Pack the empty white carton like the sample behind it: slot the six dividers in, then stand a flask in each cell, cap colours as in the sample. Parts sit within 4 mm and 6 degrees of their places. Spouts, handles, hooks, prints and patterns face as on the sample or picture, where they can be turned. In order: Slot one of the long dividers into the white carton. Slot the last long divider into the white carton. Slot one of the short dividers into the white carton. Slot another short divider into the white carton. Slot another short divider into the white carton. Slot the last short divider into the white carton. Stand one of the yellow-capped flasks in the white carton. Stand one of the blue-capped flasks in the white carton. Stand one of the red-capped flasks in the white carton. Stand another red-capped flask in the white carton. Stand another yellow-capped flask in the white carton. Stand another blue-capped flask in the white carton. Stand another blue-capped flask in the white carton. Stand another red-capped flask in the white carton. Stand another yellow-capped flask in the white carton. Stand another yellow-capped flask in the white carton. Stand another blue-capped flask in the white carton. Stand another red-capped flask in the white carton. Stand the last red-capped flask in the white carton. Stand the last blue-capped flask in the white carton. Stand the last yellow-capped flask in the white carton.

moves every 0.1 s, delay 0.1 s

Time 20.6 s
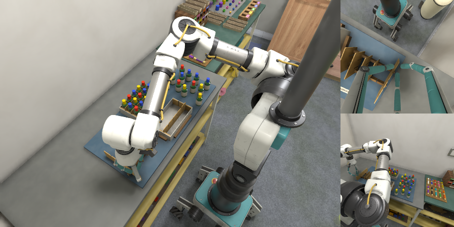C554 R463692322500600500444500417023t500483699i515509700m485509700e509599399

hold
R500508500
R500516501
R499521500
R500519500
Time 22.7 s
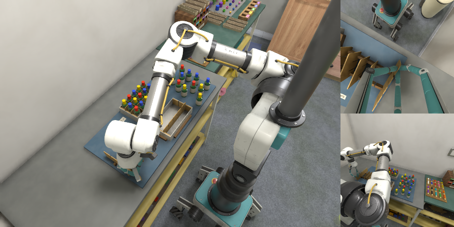C554 R463699323500600500444500417002t500495699i506506700m494506700e508603399

hold
hold
R501493499
R501484499
R501467500e506483503
R502453502e509475505
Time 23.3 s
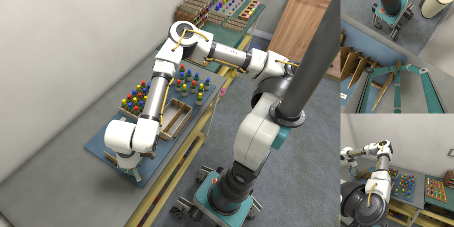C554 R463697323500600500444500417001t500494699i506504699m494504700e508601399

R505448511500502500500
R509452521500505500500
R512466529501512500500
R513478533501519500500
R513487533501524501500
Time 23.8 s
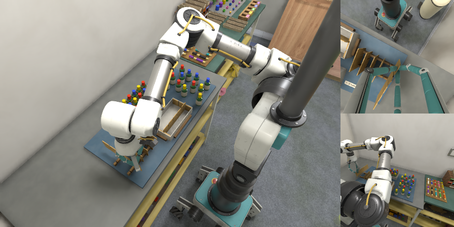C554 R465680329500600500439500421001t500494699i506504699m495504700e514592407

R513493533501527501500
R513497533501527501500e518485525
R513498533501528501500
R513499533501528500500
R513499533502528500500
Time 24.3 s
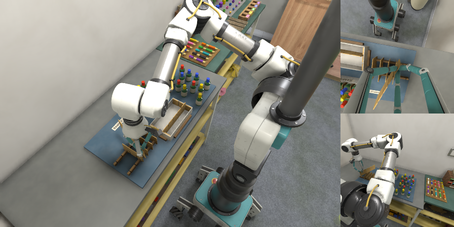C554 R469678340499600501418500443001t500494699i506504699m495504700e519587415

R512499533501527500500
R512500533502527501500
R513500533502527501500
R513499533502528501500e522487521
R513499533501528501500e522487519
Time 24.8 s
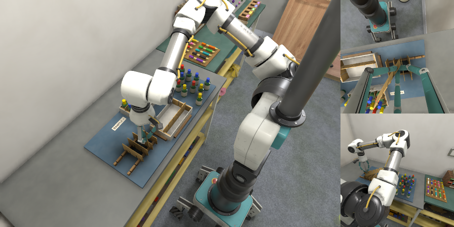C554 R473678353499600503403500476001t500494699i506504699m495504700e526582423

R512499533501528501500
R512499533501527501500
R512500533501527501500
R512500532501527501500
R512502532502528500500
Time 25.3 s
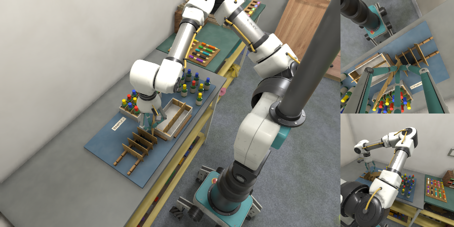C554 R478678366499600505401498512001t500494699i506504699m495504700e535578430

R512505531502528500500e519493514
R511509530502527501500e517494512
R509516523501524501500e511499510
R506522517501520501500e505503508
R504519509
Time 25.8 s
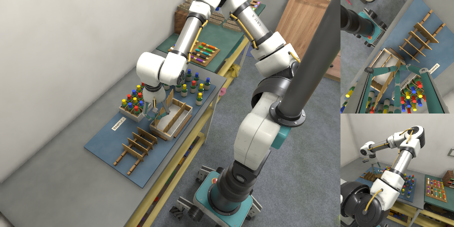C554 R483681378500600507411497546001t500494699i506504699m495504700e542575435

R501512503501507500500
R501505500
hold
hold
hold
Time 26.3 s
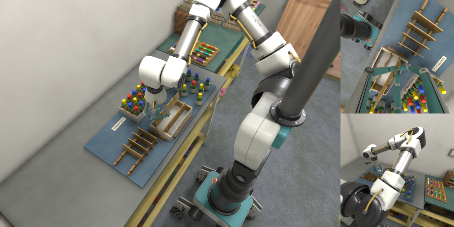C554 R484686381501600507417496556001t500494699i506504699m495504700e542576436

hold
hold
R500499498
R499499498
hold
hold
R500499498
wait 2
R501502498501501500500
R501505498502502499500
R501508498
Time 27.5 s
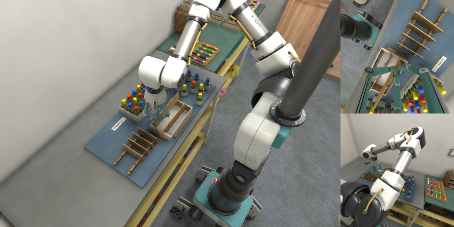C554 R483686381501600508417496556001t500494699i506504699m495504700e541576436

R500508498
R500507498
R500506498
R499504498500501501500
R499503498499500501500
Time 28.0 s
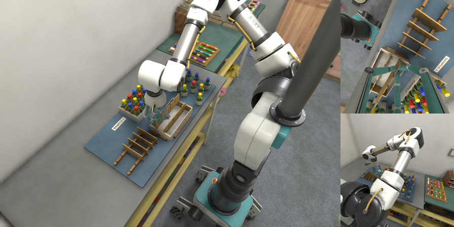C554 R484689381502600509418496557001t500494699i506504699m495504700e539577434

R500502499498500502500
R501502500497500502500
R502504500497500502500
R502504500
R501504499
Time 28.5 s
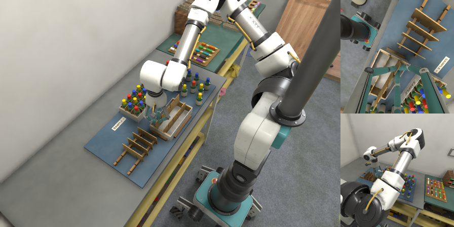C554 R484691381500600506418496557001t500494699i506504699m495504700e541579437

R500502499499500501500
hold
hold
hold
R500503499
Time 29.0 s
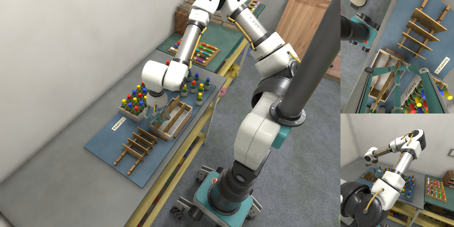C554 R484691381499600505418496557001t500494699i506504699m495504700e541579438

R500508499
R500513499
R500516499e494507499
R500515499
R501512499
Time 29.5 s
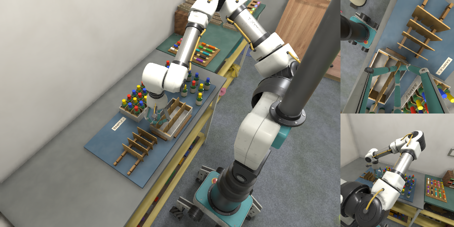C554 R484695381499600505418496557001t500494699i506504699m494504700e539581438

R501508499
hold
hold
hold
hold
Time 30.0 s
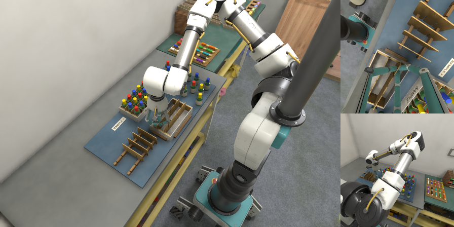C554 R484698381498600505418496557001t500494699i506504699m495504700e539582438

hold
R500499498t500501500i500499500m500499500
Rt500500501i500500501m500500501
Rt500499500i501500500m499500500
R500497499t500499499i501500499m499500499
R500491499t500499499i502501499m498500499
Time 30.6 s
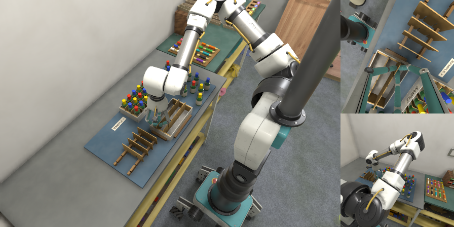C554 R484698381499600505418496557004t500492699i507505700m493505700e539582437

R499484497t500498500i503501500m497501500
R492478488t500491500i508504500m492504500
R483476477500500499500
R473480464499500499500m495502500
R465486454498499499500t500499501i501500501e469503467
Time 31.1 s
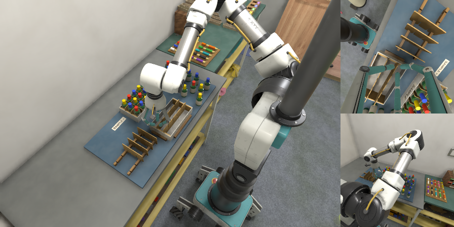C554 R481692378499600505418496557022t500483699i515509699m486509700e539580436

R462492449
R460496446498499500500
R460499445498499500500
R460501446497499500500e466518459
R465504453
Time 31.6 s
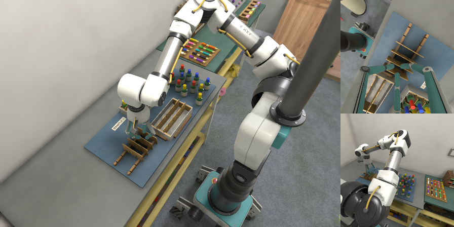C554 R466689359500600502417499556022t500483700i515509700m485509700e526583422

R472506461498500500500
R482505474
hold
R496501494
hold
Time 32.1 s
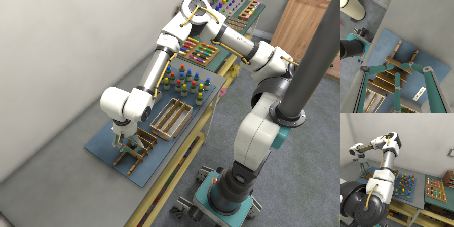C554 R457691347500600500417500556022t500483700i515509700m485509700e517588411

hold
hold
hold
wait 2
R501499500
hold
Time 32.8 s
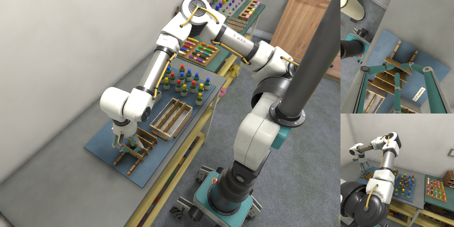C554 R457691347500600500417500556022t500483700i515509700m485509700e517588410

hold
Rt500489500i498499500m502499500
Rt500480504
Rt500480504
Rt500480502
Rt500482501
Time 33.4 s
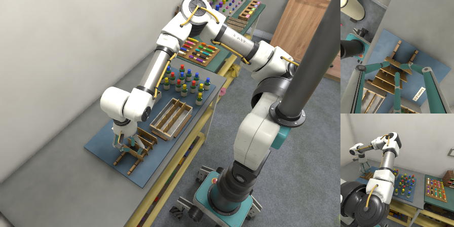C554 R457691347500600500417500556032t500464703i513508700m487508700e517588411

Rt500483500
Rt500485499
Rt500488498
Rt500489497
Rt500489497
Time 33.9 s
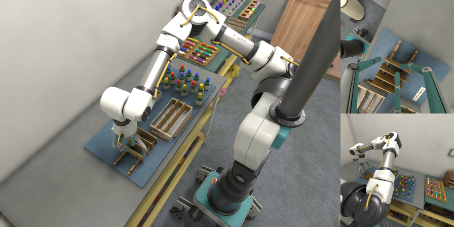C554 R457691347500600500417500556051t500435702i513508700m487508700e517588411

hold
hold
R500508500
R499517500
R499522500
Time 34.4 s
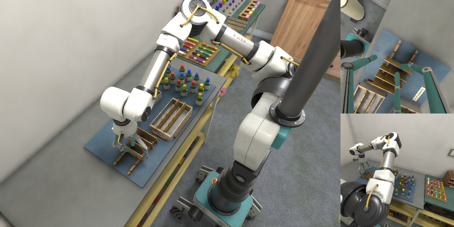C554 R457692347500600500417500556057t500426700i513508700m487508700e517588411

R499520499
R500513499
hold
R501502499
hold
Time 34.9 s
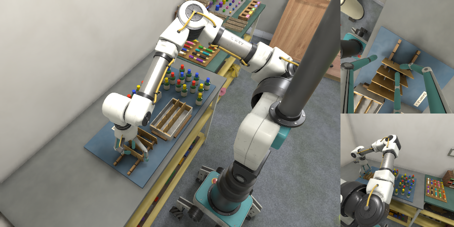C554 R457698348500600500417500556057t500426700i513508700m487508700e515592410

hold
hold
Ri487492496m510494498
Rm513492496
Ri490494497
Ri492497498m511495496
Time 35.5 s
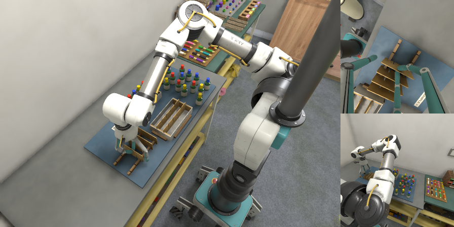C554 R457699348500600500417500556045t500426700i505502698m493503698e515592410

Ri488497496m516494494
Ri484497494m518495493
Ri480498492m519497492
Ri479501492m520499492
Ri478502492m521500492
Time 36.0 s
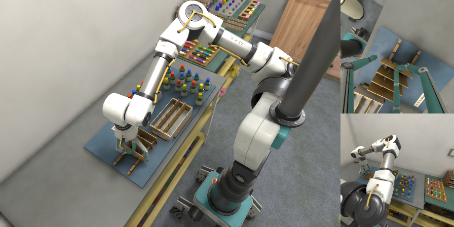C554 R457699348500600500417500556043t500426700i505499698m495500697e515592410

hold
hold
R500492499
R500484499e504491500
R500468499e507485501
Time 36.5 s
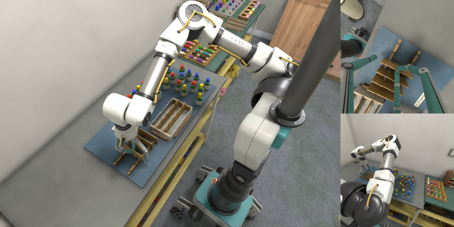C554 R457698348500600500417500556043t500426700i504502698m495502698e515592410

R503456501e512479505
R513451511e520475517
R525453525e529472529
R538465538e537474542
R546478547e542479549
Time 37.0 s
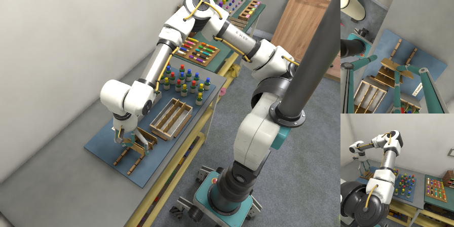C554 R459684350500600500417500556043t500426700i504502698m495503698e520584414

R551489552e546483552
R553496554
R554498554
R553500552
R545503545
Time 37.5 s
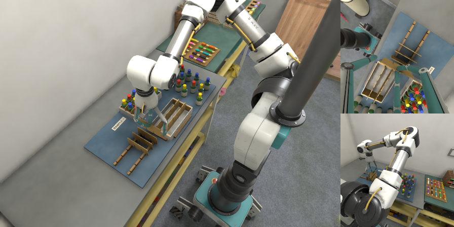C554 R478679369499600500417499556043t500426700i504502698m495503698e538577433

R536507535e536502531
R523507521e522502518
Re511501509
hold
hold
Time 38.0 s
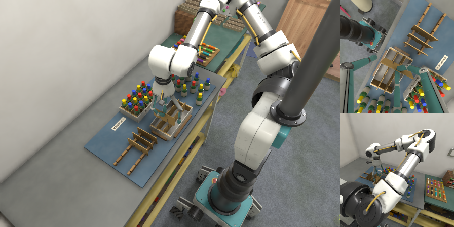C554 R491681382500600500417500556043t500426700i504502698m495503698e551577444

hold
hold
R500502498501501499500
R500505498501502498500
R500509498
R500512498
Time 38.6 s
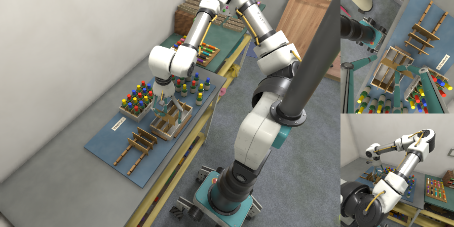C554 R491681383501600501418500557043t500426700i504502698m495503698e550577444

R500514498
R500515498500501500500
R500516498
R500517499
R500519499
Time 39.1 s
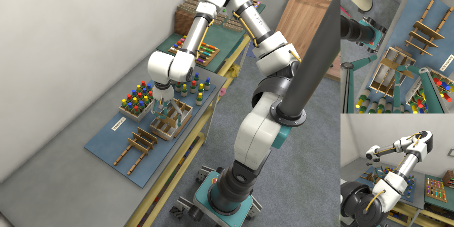C554 R491687382502600501419501558043t500426700i504502698m495503698e547580444

R500521499e493509500
R500522499
R500523499
R500520498
R501516499
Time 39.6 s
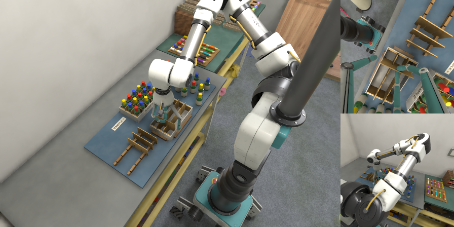C554 R491695382502600501419501558043t500426700i504502698m495503698e545583444

R500510498
hold
R501503499
hold
hold
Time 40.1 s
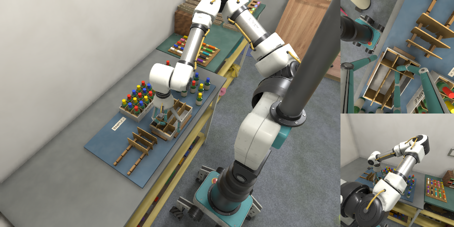C554 R491698382501600501419501558043t500426700i504502697m495503698e544585444

Ri508505500m492505500
Ri507504498m493504498
hold
Ri507504501m493503501
Ri504502503m497502503
Ri501501503m499501503
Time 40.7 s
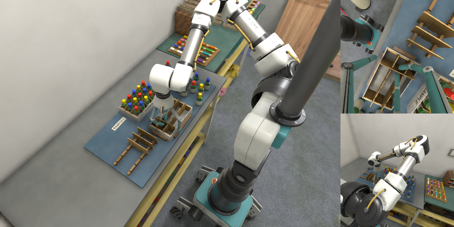C554 R491699382502600501419501558055t500426700i512506696m487507696e543585444

Ri499500503m502499501
Ri497500503
Ri497500502
Ri497501500
Ri498501497
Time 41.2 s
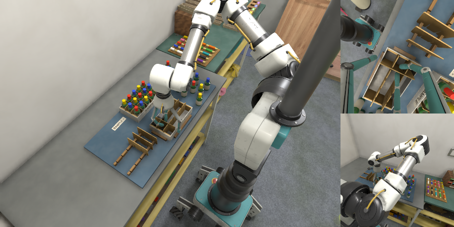C554 R491699382502600501419501558056t500426700i512507701m487507699e544585444

Ri503503498
Ri507504498
Ri507503499
Ri507502500
Ri504501502
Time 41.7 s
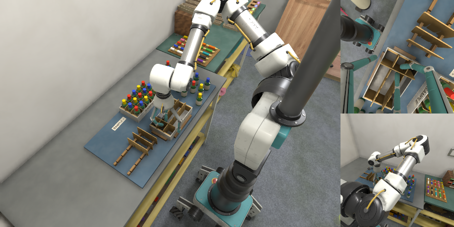C554 R491699382502600501419501558058t500426700i515508697m487507699e544585444

R499493499i500500503
R500481499i493499502
R493472492i491500502
R481471479500499500500i495499500
R467477465i501500500e474493472
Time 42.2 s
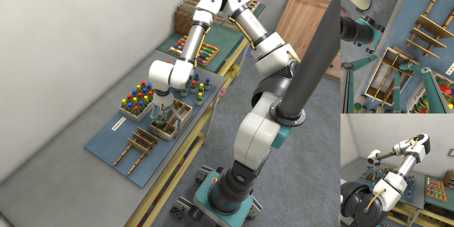C554 R490694382501600501419501558055t500426700i510507700m487507699e545583444

R455486454500498500500i503500499m500500501e460501462
R448492447i503501500e455504455
R445497444500498501500
R448501447
R454505453499499502500
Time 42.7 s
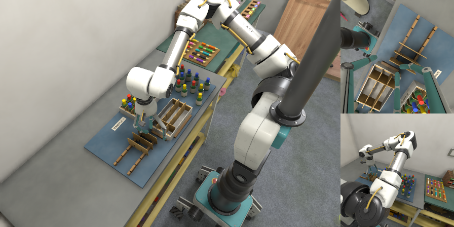C554 R471690363502600501417501556057t500426700i513508700m487507700e527584426

R466507464
R479505478
hold
hold
hold
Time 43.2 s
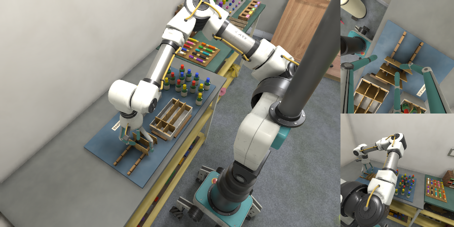C554 R462692355501600500417500556057t500426700i513508700m487507700e521588419

hold
R500508499
R500516499e495507497
R500520499
R500519499
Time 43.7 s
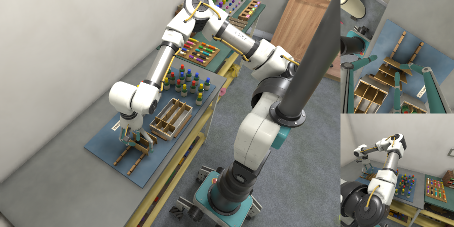C554 R462694355500600500417500556057t500426700i513508700m487507700e520589418

R500513499
hold
hold
hold
hold
Ri487493496m513493496
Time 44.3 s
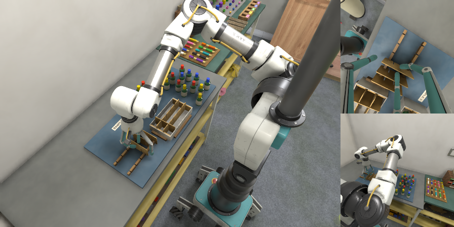C554 R462698355500600500417500556057t500426700i513508700m487507700e519591418

hold
Ri490494497
Ri491495497m510496497
Ri486495496m514495496
Ri484495494m516497495
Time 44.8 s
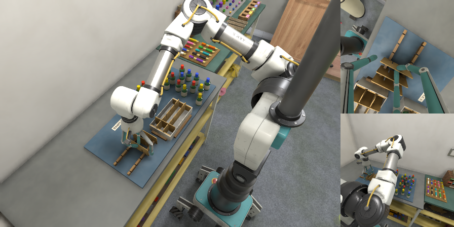C554 R462699355500600500417500556044t500426700i506500698m495500698e519591418

Ri481497492m519498493
Ri479499492m521500492
Ri478502492m522502492
hold
hold
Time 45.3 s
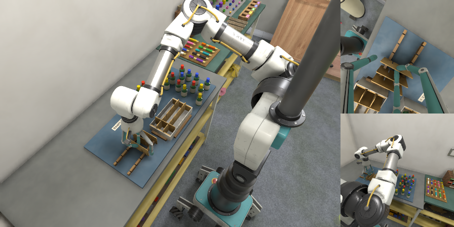C554 R462698355500600500417500556043t500426700i505502698m495502698e519591418

R500492498
R501484499
R501468499
R503455501
R513450512e521475514
